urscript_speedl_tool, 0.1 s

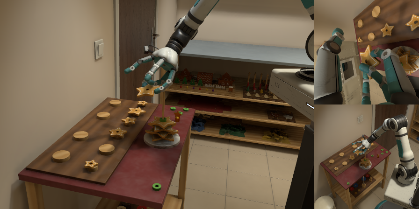R -13 338 986, -50 73 -47, 84 53 -7, 75, tips 0 -93 146, 30 -12 149, -6 -8 130, -22 26 149, -86 -28 147. Base. Camera 566, 1 38 92, 100 -4 0

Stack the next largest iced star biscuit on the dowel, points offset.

speedl(in_tool([0.024, 0.069, -0.081, 0.09, -0.48, -0.42]), a=5)
rq_move(157)
set_thumb([0.000, 0.000, 0.000])
set_index([0.000, 0.000, 0.000])
set_middle([0.000, 0.000, 0.000])
set_ring([0.000, 0.000, 0.000])
set_little([0.000, 0.000, 0.000])
set_base([0.000, 0.000, 0.00])
